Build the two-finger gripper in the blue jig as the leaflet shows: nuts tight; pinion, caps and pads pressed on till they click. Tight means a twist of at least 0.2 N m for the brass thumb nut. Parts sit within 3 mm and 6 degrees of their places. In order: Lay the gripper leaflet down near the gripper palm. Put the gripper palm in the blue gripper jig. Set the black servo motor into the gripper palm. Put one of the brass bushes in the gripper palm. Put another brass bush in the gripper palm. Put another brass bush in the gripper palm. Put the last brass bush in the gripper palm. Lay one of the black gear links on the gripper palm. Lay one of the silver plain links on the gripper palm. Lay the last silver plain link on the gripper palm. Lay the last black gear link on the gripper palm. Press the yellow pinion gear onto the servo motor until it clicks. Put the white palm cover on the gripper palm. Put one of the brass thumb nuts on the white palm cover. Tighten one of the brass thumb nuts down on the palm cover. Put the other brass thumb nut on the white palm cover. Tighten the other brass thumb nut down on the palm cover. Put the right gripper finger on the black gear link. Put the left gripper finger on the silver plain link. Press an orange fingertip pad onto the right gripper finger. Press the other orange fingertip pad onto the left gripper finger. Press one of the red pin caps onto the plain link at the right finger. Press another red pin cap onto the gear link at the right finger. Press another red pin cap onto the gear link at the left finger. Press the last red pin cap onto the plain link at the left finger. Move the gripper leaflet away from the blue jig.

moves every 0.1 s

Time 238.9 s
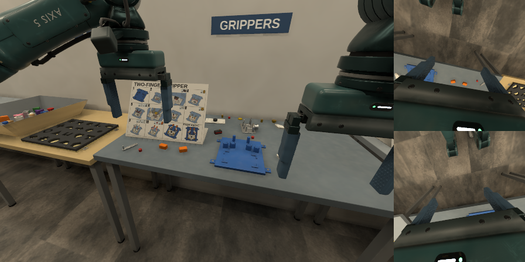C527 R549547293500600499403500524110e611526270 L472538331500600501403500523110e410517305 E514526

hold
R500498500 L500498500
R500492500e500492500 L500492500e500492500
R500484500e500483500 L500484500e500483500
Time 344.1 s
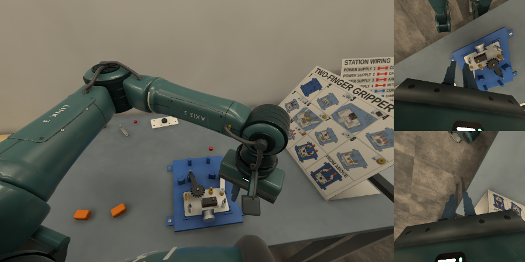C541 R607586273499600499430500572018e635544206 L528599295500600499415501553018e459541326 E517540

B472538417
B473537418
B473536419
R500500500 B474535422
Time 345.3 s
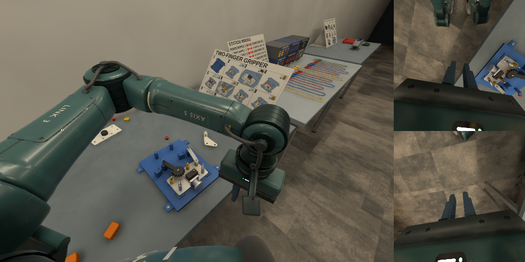C541 R607586273500600499430500572018e635544206 L528599295500600499415501553018e459541326 E517540

B495506486
hold
hold
hold
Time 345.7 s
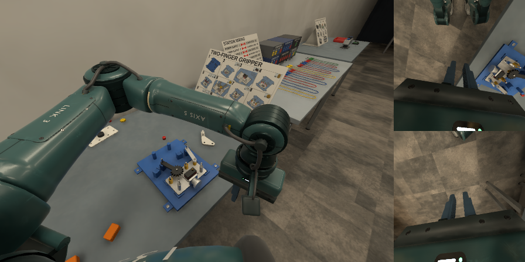C541 R607586273500600499430501572018e635543205 L528599295500600499415501553018e459541326 E517540

hold
hold
hold
L490500503500497500500
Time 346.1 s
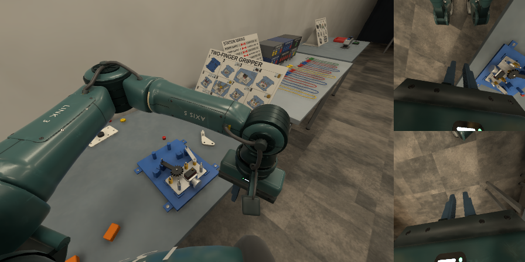C541 R607586273500600499430501572018e635544206 L527599295500600499415501552018e459541326 E517540

L478500506500492500510
L463501511500487500500
L452501515500483500500
L444501517500480501500
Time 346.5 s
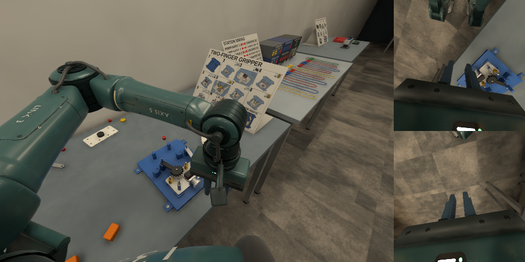C541 R607586273500600499430500572018e635544206 L513599299501600499407501537028e443541327 E517540

L441501518500479501500
L442501517500480501500
L442502517500480501500
L442502517500479501500e436500467
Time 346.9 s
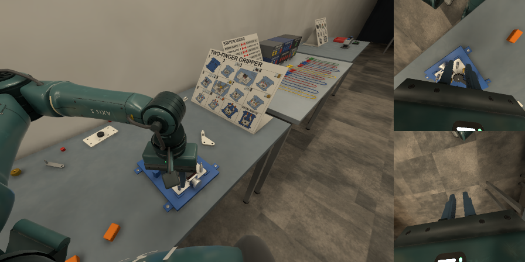C541 R607586273499600499430500572018e635543206 L485600308501600499400501503028e414543319 E517540

L442501517500479501500e441499461
L442500518500480501500
L441501518500480501500
L441502517500479500500
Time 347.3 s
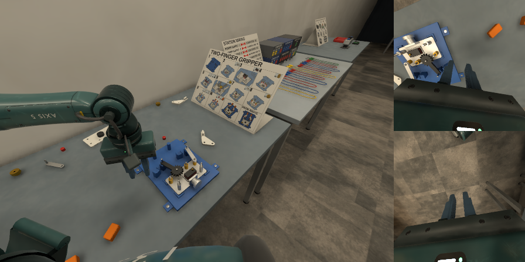C541 R607586273500600499430500572018e635544206 L463600314500600499403500477028e389543299 E517540

L442502517500479500500
L441501518500479501500
L443501518501480501500
L442501518501479501500
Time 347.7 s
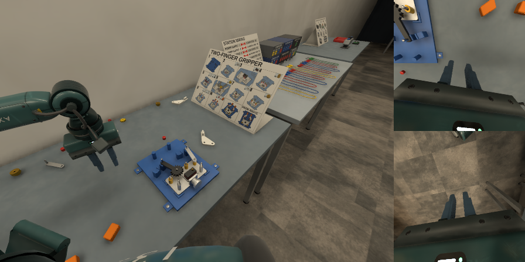C541 R607586273500600499430500572018e635543206 L435601323500600500417500445028e377545278 E517540

L442501518500479501500
L442501518500480501500
L442501518500480501500
L442501517500480501500e496503484
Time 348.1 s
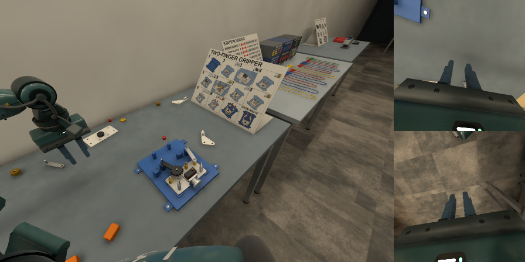C541 R607586273500600499430500572018e635543206 L409601330500600499437499422028e373545266 E517540

Re500502501 L441501517500479501500e498504489
L442501518501479500500
L442502518501480500500
L443506518501480501500
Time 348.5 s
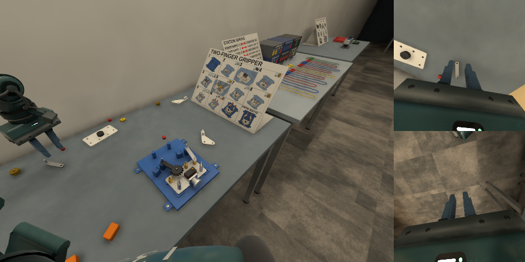C541 R607585273500600499430500572018e635543206 L387601336500600500460500408028e372545263 E517540

L448512517500481501500
L463525512500487501500
L481535507500493501500
L493533503
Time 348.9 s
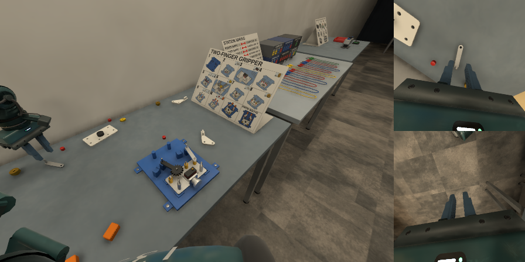C541 R607585273500600499430501572018e635543206 L370612341499600499480499402028e373545267 E517540

L499524502
L500513501
hold
hold
hold
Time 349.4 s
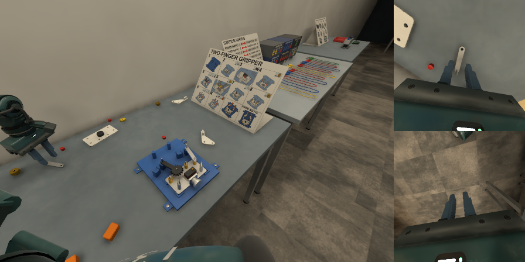C541 R607585273500600499430501572018e635543206 L370617342499600499480499402028e373545269 E517540

hold
L501507500501500500500
L502515499501499500500
L502519499
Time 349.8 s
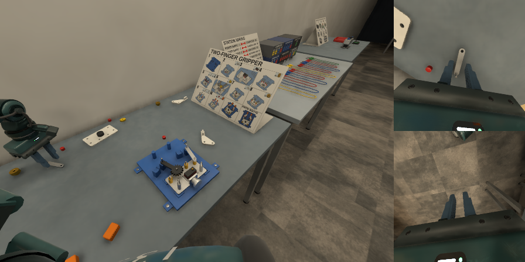C541 R607585273500600499430501572018e635543206 L371621341499600500481500402028e373545269 E517540

L501517500
L500511500
L500504500500500500472
hold
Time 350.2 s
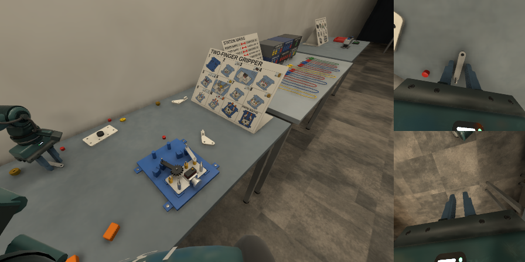C541 R607585273500600499430501572018e635543206 L371625341499600500481500402023e374546270 E517540

hold
hold
hold
hold
L500499500
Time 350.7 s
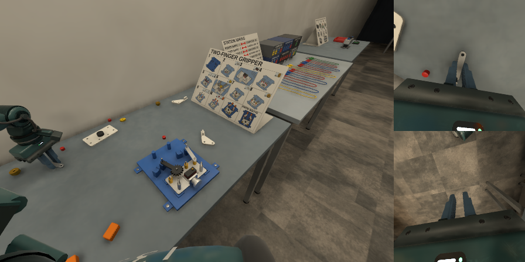C541 R607585273500600499430501572018e635543206 L371625341499600500481500402013e374546270 E517540

L500490500
L500479500
L500464500
L502454500
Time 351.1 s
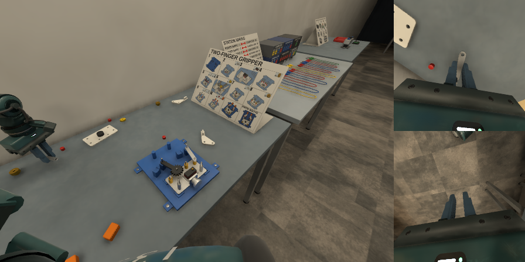C541 R607585273500600499430501572018e635543206 L371614341499600500481500402013e373545268 E517540

L512456498500501500500
L525465496500503500500
L541479494499504500500
L553491493499505500500
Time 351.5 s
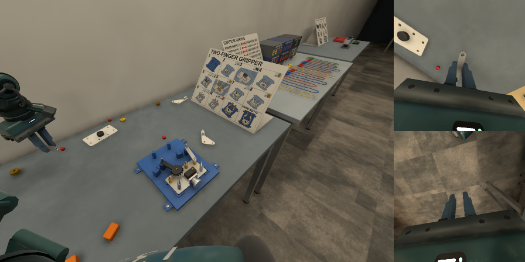C541 R607585273500600499430501572018e635543206 L384601340499600500477500403013e373544265 E517540

L559498492500506500500
L559500491500506499500
L559500491499506499500
L560500491499506499500
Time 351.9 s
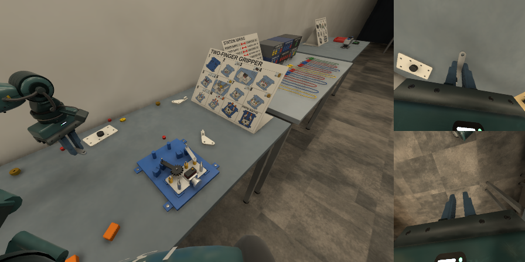C541 R607585273500600499430501572018e635543206 L409600336499600500468500405013e374544269 E517540

L560500491500506499500
L559500491500506500500
L559501491500506500500
L559501491500505499500e516502537
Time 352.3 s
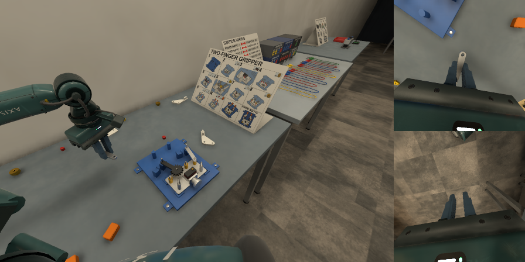C541 R607585273500600499430501572018e635543206 L435601332499600501460500408013e378546281 E517540

L559500491500505499500e521500540
L560499491500506500500e526500543
L559501491500506500500e530500543
L557503492500506499500e536502541
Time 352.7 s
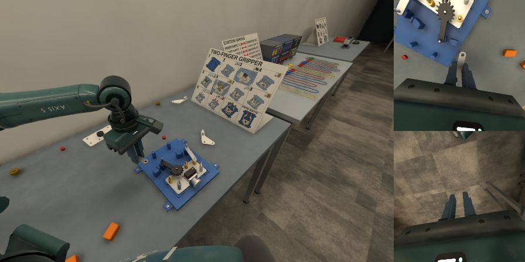C541 R607586273500600499430501572018e635543206 L457601329499600501454500411013e389546299 E517540

L550512492500505499500
L539522494500504499500
L522525497
L507521499
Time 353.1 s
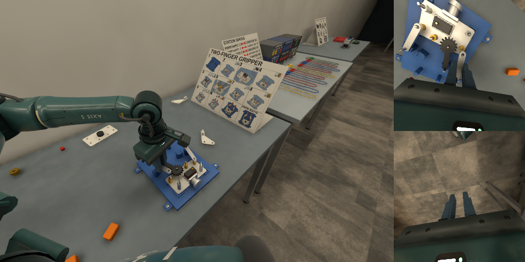C541 R607585273500600499430501572018e635543206 L474609326500600501448501414013e401550310 E517540

L500512500500500500500
hold
L500500500
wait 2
L500501500
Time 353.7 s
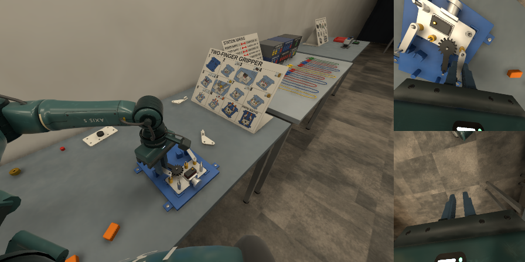C541 R607585273500600499430501572018e635543206 L474611326500600501448501414013e401551310 E517540

L500502500
L500504500499500500500
L500505500
L500505500
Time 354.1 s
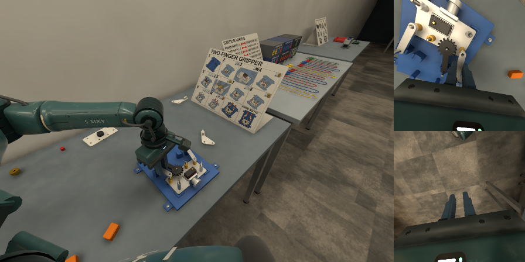C541 R607585273500600499430501572018e635543206 L474613326500600500448500414013e401551311 E517540

L500505500
L500505500
L500506500
L500506500
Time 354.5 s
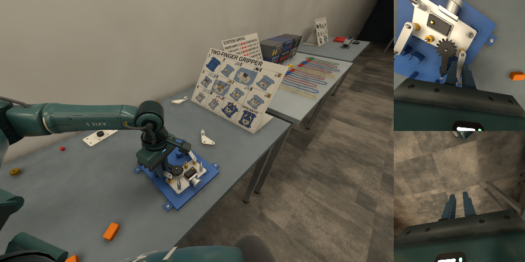C541 R607585273500600499430501572018e635543206 L474615326500600500448500414013e401552311 E517540

L500505500
L500503500
L500502500
hold
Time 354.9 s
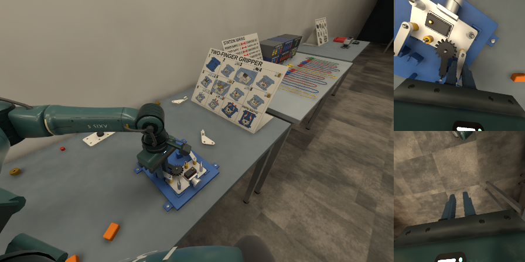C541 R607585273500600499430501572018e635543206 L474617326500600500448500414013e401553311 E517540

hold
E508500
E532500
E564500
E591500
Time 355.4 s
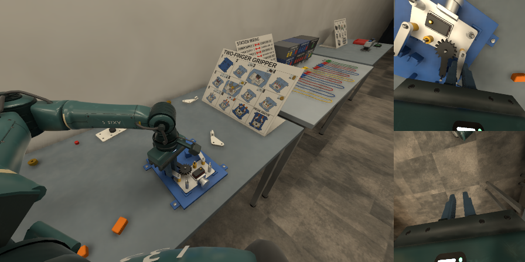C541 R611585261499600499438501579018e632543191 L485617329500600500439500420013e411553321 E523540

E599500
E585500
E554500
hold
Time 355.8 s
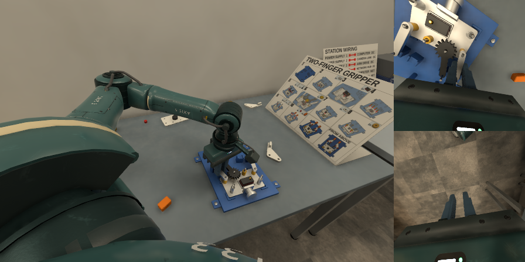C541 R616585219499600499471501596018e610543147 L523617328500600500415500448013e451553348 E544540

hold
hold
hold
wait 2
L500501500500500500514
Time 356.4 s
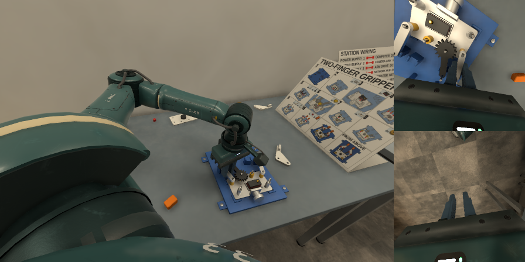C541 R616585216499600499474501597018e607543143 L526617327500600500413500451013e455553349 E546540

L500501500500500500505
hold
hold
L500498500
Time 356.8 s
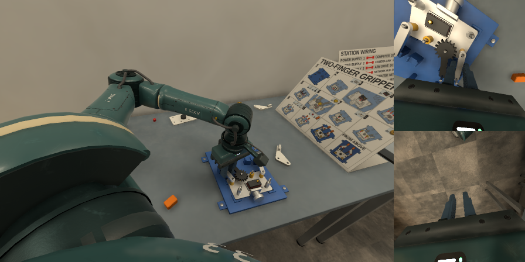C541 R616585216499600499474501597018e607543143 L526617327500600500413500451018e455553349 E546540

L500489500
L498478501500499500500
L492468504500497500500
L482467509500495500510
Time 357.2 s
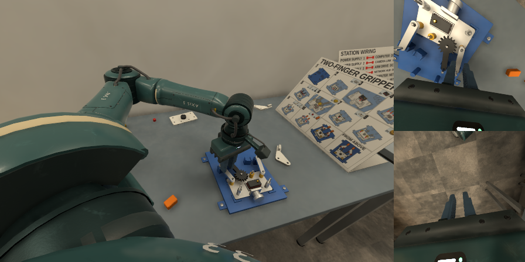C541 R616585216499600499474501597018e607543143 L525609328500600500414500449018e453550349 E546540

L465476517500490500500
L451487524500486500500
L445496527500484500500
L444499527500483500500
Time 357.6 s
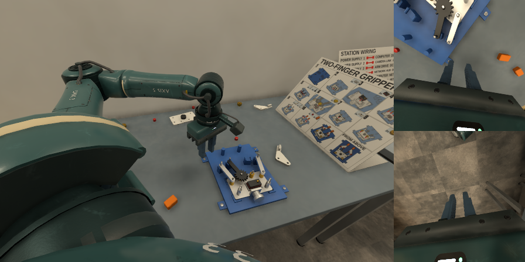C541 R616585216499600499474500597018e607543143 L506601337501600501425501434028e431547342 E546540

L445500527500484501500
L444500527500484501500
L444500527500484500500
L445500527500484500500e465498465
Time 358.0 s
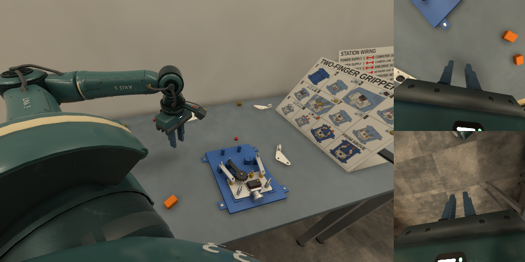C541 R616585216499600499474500597018e607543143 L482601349500600500443501418028e410544327 E546540

L445500528500483501500e472500468
L445501527500484501500e477500470
L444501527500484500500e482499473
L444500528500483500500
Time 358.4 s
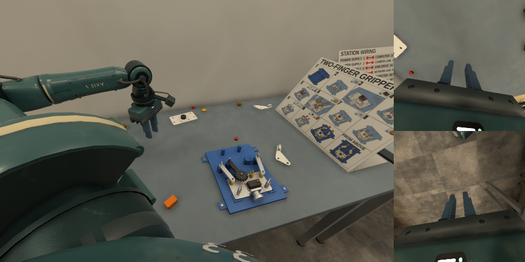C541 R616585216499600499474500597018e607543143 L458602360500600500465500406028e400544313 E546540

L444500528500483501500
L444500528500484501500
L445500527501484501500e495501491
L445500527501484500500e498502496
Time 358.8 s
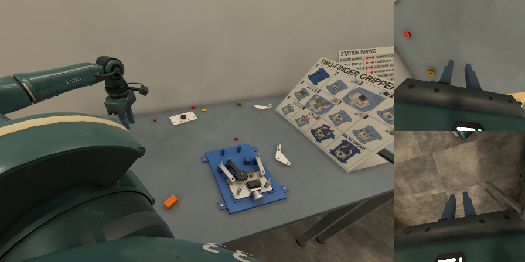C541 R616585216499600499474500597018e607543143 L434601372499600500489500401028e396543307 E546540

L445500527500484500500e501501502
L445500528500484501500e504500508
L445500528501484501500e506501512
L445501528501484501500e509502517
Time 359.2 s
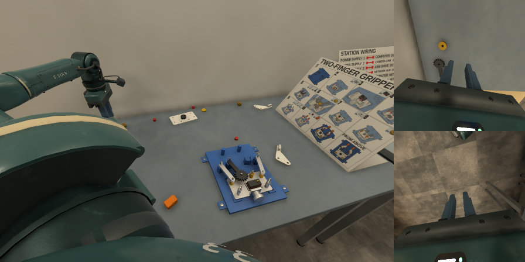C541 R616585216499600499474500597018e607543143 L409601384499600500513500401028e398544310 E546540

L447505527500484501500
L452512525500486501500
L466525519501490501500
L482534511501494501500
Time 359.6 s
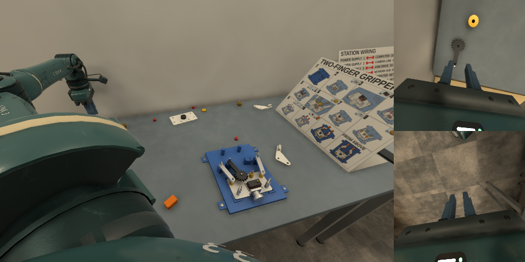C541 R616586216499600499474500597018e607543143 L389607393499600499533500406028e405545320 E546540

L493532505
L499523502
L500512501
hold
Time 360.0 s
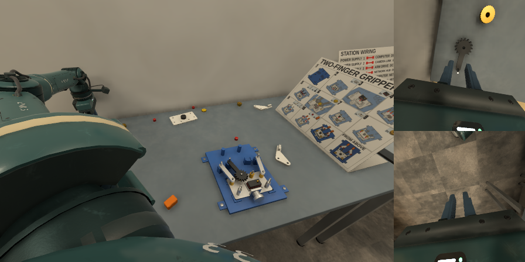C541 R616586216499600499474501597018e607543143 L387617394498600500535500406028e407546324 E546540

hold
hold
hold
L501507499
L502514498500501500500
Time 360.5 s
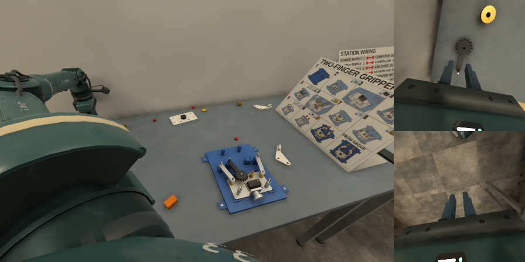C541 R616586216499600499474501597018e607543143 L387618394498600500535500406028e407546324 E546540

L502518498
L501516499
L500510500
L500504500500500500472
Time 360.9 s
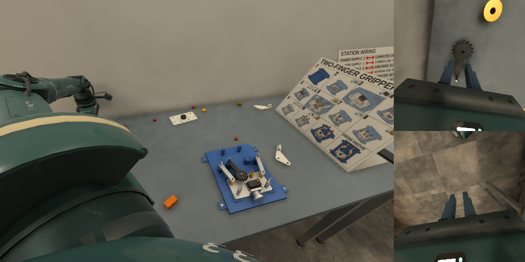C541 R616586216499600499474501597018e607543143 L388624393498600500534500406028e409547325 E546540

L500501500
hold
hold
hold
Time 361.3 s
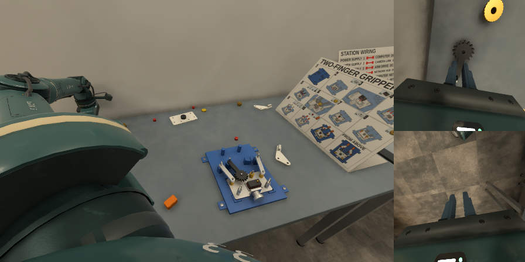C541 R616586216499600499474501597018e607543143 L388625393498600500534500406013e409547325 E546540

hold
L500498500
L500490500
L500479500
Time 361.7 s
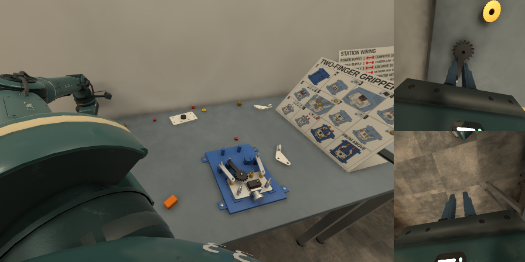C541 R616585216499600499474501597018e607543143 L388622393498600500534500406013e408546324 E546540

L500464500
L502454499e489497488
L512457495500504500500e488498485
L524466491500508500500
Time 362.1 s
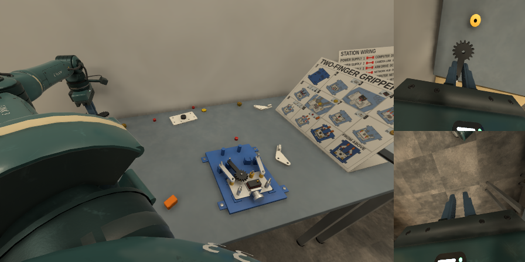C541 R616586216499600499474501597018e607543143 L391604392498600500530501405013e404545319 E546540

L539480486500514500500
L550491482499518500500
L556497480499519499500
L558500479499520499500e494502490
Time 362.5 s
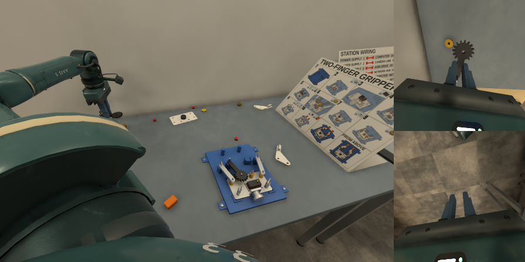C541 R616586216499600499474501597018e607543143 L412600385498600501505501400013e399543312 E546540

L558501478499520499500e497504495
L557501479499520499500
L557501479499520499500
L557501479499520499500
